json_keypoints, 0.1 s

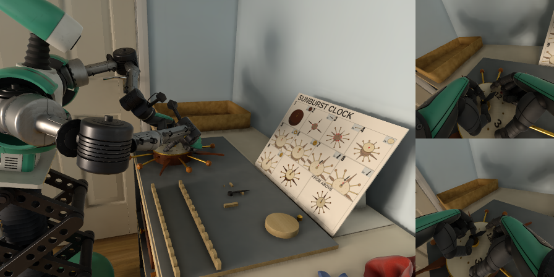R 499 -19 67, -38 64 -67, 86 51 0, 65, tips 16 -9 123, 15 99 125, 7 43 74, -9 40 66, -21 40 60. L 487 4 69, 30 -27 -91, -68 -74 -1, 1, tips 16 -35 105, 19 -57 107, 7 -45 62, -10 -43 56, -22 -41 51. Base. Camera 291 -984 457, 30 89 -34, 95 -30 3
{"right": {"points": [544.4, -95.0, 147.6, 462.7, -40.3, 66.7, 535.7, 3.1, 67.0], "thumb": [15.8, -8.6, 122.8], "index": [15.1, 99.2, 125.2], "middle": [6.6, 43.4, 74.2], "ring": [-9.4, 40.0, 66.4], "little": [-21.4, 39.6, 59.8]}, "left": {"points": [450.6, 35.8, 178.7, 479.9, -4.1, 68.8, 494.0, 11.2, 69.0], "thumb": [16.2, -35.3, 105.1], "index": [18.5, -56.9, 107.5], "middle": [6.5, -45.4, 62.4], "ring": [-10.4, -42.9, 56.2], "little": [-22.0, -41.4, 50.7]}, "base": [0.0, 0.0, 0.000]}

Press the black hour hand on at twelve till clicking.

{"right": {"points": [543.9, -93.8, 142.2, 462.1, -39.4, 61.5, 534.0, 3.6, 61.1], "thumb": [12.3, -7.7, 122.7], "index": [13.3, 98.9, 124.9], "middle": [6.6, 43.4, 74.3], "little": [-21.2, 39.5, 59.8]}, "left": {"points": [451.4, 35.7, 176.3, 480.9, -3.9, 66.5, 494.4, 10.8, 66.6], "thumb": [20.1, -55.7, 93.4], "index": [23.6, -36.0, 92.1], "middle": [6.6, -45.4, 62.3], "ring": [-10.7, -42.3, 55.8], "little": [-21.4, -41.0, 51.5]}}
